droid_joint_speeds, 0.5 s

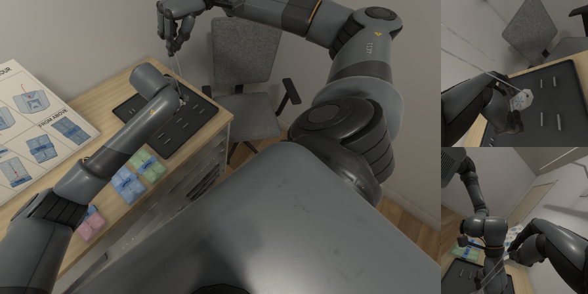R joints 45 82 -43 92 -25 68 98, 518 -189 1161, 4 51 -86, 5 86 51, 0, tips 15 41 123, 24 48 124, 6 45 63, -14 43 56. L joints 54 13 -62 94 23 -74 36, 554 -155 955, 14 10 -98, -74 67 -4, 19, tips 17 -22 108, 26 -69 109, 6 -45 63, -14 -43 56. Torso joints 685. Base. Camera 100 -39 1419, 36 -27 -89, -61 -79 0

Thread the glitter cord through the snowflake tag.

[0.00, 0.00, 0.00, 0.00, 0.00, 0.00, 0.00, 1.00, 0.000, 0.000, 0.000, 0.000, 0.000, 0.000, 0.000, 0.000, 0.000, 0.000, 0.000, 0.000, 0.01, 0.00, 0.01, 0.01, 0.01, -0.01, 0.00, 0.96, 0.003, 0.001, -0.001, 0.000, 0.000, 0.000, 0.000, 0.000, 0.000, 0.000, 0.000, 0.000, 0.000, 0.000, 0.000, 0.000]
